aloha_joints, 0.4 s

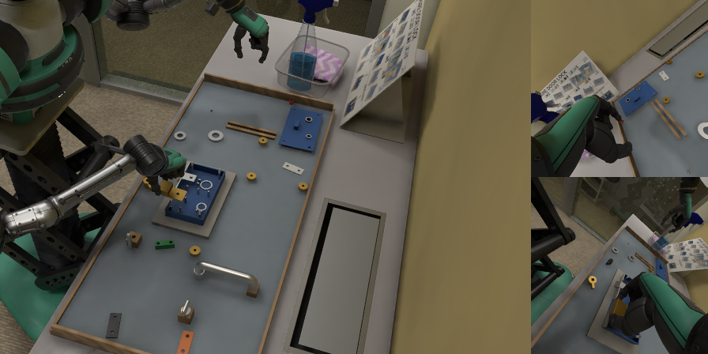R joints 58 55 -68 121 85 -60 -33, 363 -65 853, 0 -1 -100, 1 100 -1, 15, tips 16 27 124, 15 68 125, 7 45 63, -10 42 56, -22 41 51. L joints 5 45 21 125 48 -90 11, 442 377 949, 0 0 -100, -100 0 0, 28, tips 15 -17 124, 15 -76 125, 6 -43 74, -9 -40 66, -21 -39 59. Torso joints 246. Base. Camera 766 -883 1838, -13 68 -72, 96 27 8
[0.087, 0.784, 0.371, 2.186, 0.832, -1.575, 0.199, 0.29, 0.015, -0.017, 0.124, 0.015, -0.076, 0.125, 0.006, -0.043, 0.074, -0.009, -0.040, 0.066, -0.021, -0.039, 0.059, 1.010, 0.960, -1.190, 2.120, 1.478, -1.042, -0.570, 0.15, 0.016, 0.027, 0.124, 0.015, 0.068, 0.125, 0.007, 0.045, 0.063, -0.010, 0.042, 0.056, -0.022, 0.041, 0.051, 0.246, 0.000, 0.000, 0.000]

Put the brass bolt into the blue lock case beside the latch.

[0.086, 0.784, 0.372, 2.186, 0.833, -1.575, 0.198, 0.29, 0.016, -0.017, 0.124, 0.015, -0.076, 0.125, 0.006, -0.043, 0.075, -0.009, -0.040, 0.066, -0.021, -0.039, 0.060, 0.991, 0.851, -1.231, 2.035, 1.406, -1.024, -0.581, 0.00, 0.018, 0.059, 0.111, 0.021, 0.035, 0.112, 0.007, 0.045, 0.063, -0.010, 0.043, 0.056, -0.021, 0.041, 0.051, 0.246, 0.000, 0.000, 0.000]
